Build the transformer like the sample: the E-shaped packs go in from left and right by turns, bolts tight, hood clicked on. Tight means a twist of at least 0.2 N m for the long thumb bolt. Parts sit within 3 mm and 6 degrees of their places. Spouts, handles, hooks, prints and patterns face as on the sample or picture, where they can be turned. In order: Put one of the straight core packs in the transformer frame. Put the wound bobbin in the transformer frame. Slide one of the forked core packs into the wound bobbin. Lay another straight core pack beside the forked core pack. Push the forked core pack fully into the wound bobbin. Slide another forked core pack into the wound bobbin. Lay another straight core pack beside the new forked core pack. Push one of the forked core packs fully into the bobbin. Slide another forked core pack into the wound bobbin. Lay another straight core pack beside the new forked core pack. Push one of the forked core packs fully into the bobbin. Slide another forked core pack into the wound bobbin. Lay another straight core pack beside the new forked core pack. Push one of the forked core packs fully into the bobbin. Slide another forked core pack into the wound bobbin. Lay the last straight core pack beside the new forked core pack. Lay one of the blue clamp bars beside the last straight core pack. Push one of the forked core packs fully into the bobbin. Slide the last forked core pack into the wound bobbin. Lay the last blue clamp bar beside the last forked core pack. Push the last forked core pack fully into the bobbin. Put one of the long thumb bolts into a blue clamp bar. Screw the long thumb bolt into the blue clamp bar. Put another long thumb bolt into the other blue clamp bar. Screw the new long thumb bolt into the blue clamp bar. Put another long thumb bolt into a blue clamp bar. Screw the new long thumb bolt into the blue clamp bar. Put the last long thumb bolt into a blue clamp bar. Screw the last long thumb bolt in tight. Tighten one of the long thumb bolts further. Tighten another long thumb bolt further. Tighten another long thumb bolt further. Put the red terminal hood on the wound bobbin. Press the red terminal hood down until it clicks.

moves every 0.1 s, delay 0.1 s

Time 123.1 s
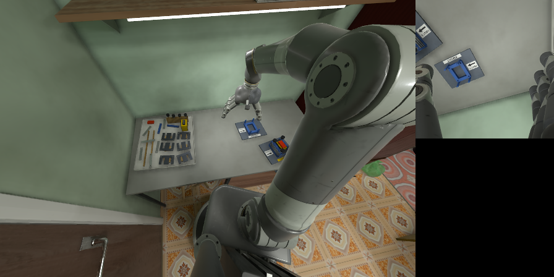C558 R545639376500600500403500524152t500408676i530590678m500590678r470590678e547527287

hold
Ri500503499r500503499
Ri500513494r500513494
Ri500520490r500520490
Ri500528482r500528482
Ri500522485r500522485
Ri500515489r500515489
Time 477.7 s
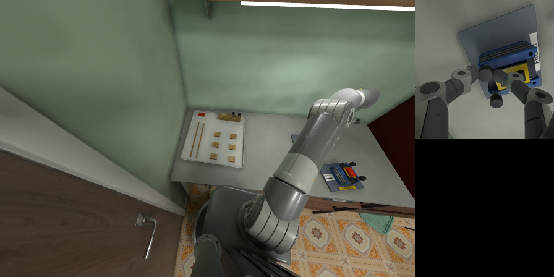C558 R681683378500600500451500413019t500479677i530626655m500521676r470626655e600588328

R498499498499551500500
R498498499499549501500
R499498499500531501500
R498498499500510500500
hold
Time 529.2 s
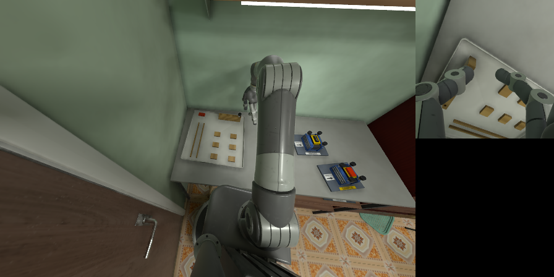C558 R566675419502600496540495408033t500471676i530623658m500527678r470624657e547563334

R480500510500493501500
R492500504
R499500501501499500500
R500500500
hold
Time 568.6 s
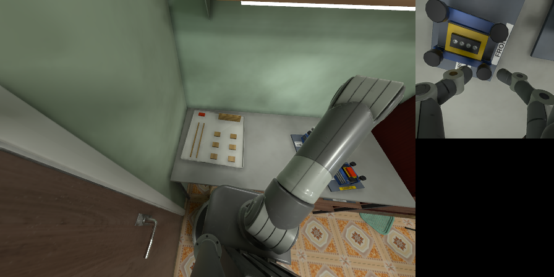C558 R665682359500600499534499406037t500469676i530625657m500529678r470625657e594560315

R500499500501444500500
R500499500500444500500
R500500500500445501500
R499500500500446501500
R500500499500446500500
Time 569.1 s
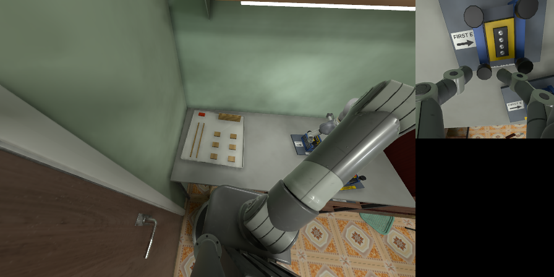C558 R665682359500600500599500487037t500469676i530625657m500529678r470625657e601559306

R500500500500447500500
R500500500500447501500
R500500500500447501500
R500500500500447500500e513502485
R500500500501447500500
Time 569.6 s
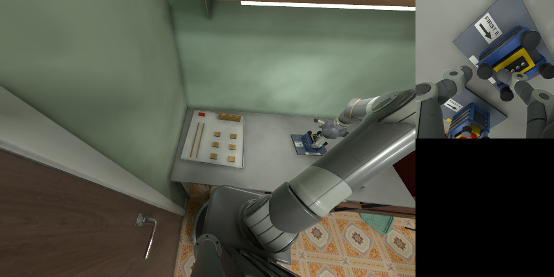C558 R665682359500600500561501579037t500469676i530625657m500529678r470625657e607559299

R500500500500447500500
R500500500500448500500
R499500500500449501500
R500500499500449500500
R501500500500449500500
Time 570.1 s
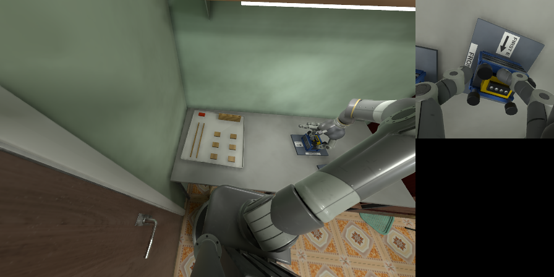C558 R665682359500600500464500593037t500469676i530625657m500529678r470625657e613561292

R500500500500449500500
R499500500500450500500
R500500500500449500500
R500500501500449501500
R500501500500449501500e516513484
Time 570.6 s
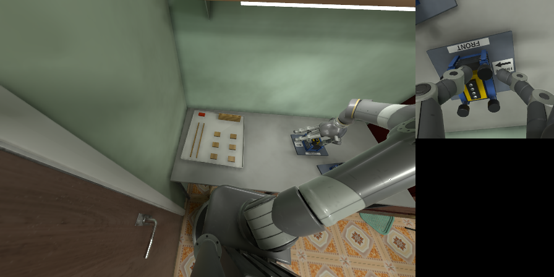C558 R665682359500600500402500520037t500469676i530625657m500529678r470625657e618564287

R499503500500449500500e525523474
R501502499501463500500e521521477
R501501501501485500500
R499501502500497500500
hold
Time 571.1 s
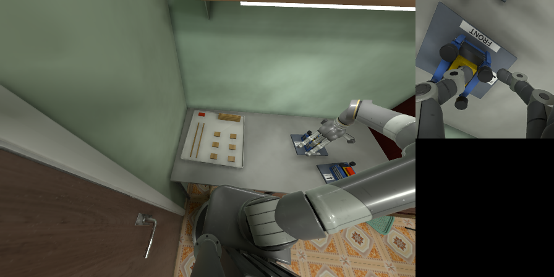C558 R665683359500600500414500449036t500469676i530625657m500529678r470625657e626572278

Rm500498500
Rm500485497
Rt500512500m500480493
Rt500516500m500480493
Rm500481492
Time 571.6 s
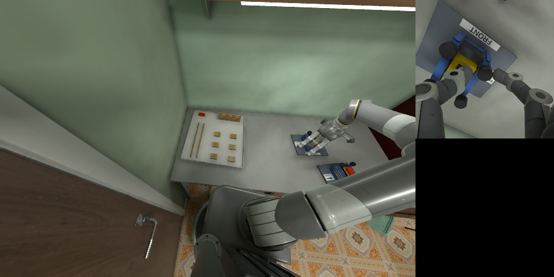C558 R665683359500600500414500449028t500470676i530625657m500521676r470625657e626571278

Rt500510499m500481491
hold
Rm500481492
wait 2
R500501500499522500500e489489514
R500501500499544500500e478479526
R500500501500552500500
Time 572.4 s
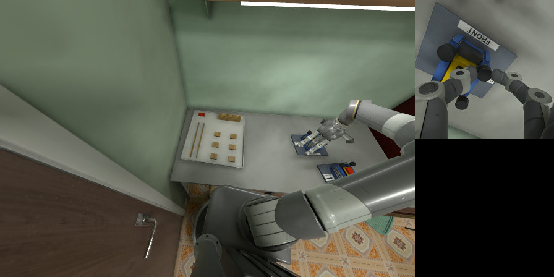C558 R664683359500600500408500462019t500477678i530625657m500519675r470625657e624569281

R500500500500552500500
R501500500500551500500
R501500500500551500500
R500500500500551500500
R501500499500552500500
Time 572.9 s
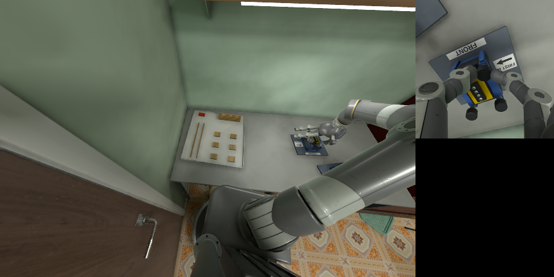C558 R665683359500600500418500557019t500477678i530625657m500519675r470625657e617563288

R500500499499551500500
R500500499499551500500
R500500499500551500500
R500500499500552500500
R500500498500553500500
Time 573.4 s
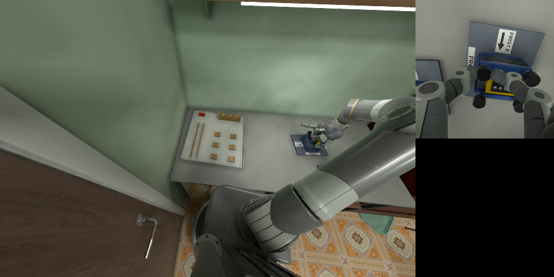C558 R664683359500600500503500600019t500477678i530625657m500519675r470625657e611561295

R500500498500554500500
R500500498500554500500
R499500498499554500500
R499500498499554500500
R499500498500553500500e490499510
